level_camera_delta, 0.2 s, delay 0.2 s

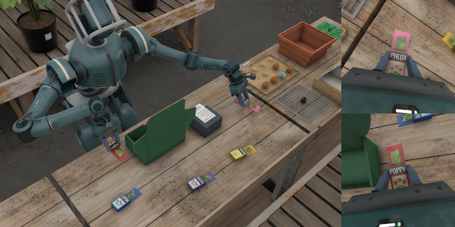R -219 1279 1042, 30 89 -33, -71 -1 -70, 45. L 410 1295 1358, 43 87 -23, -49 2 -87, 45. Base. Camera 1382, 2 72 70, 100 -2 0

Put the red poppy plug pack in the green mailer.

R579470552505506510499 L404472478505512504498 B500500500
